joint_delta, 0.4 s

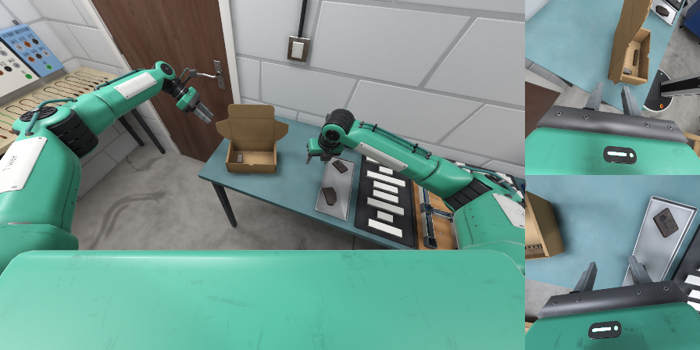R joints 54 45 -63 112 59 -93 57, 559 -215 129, 17 1 -98, 2 -100 0, 61. L joints 81 33 -89 49 128 -81 -78, 746 228 186, -14 -64 -76, -99 4 15, 35. Torso joints 733. Base. Head 0 56. Camera 128 0 671, 56 0 -83, 0 -100 0

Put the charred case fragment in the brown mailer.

R422648494610493583472501 L499497500495500499498500 B500500500 E500500
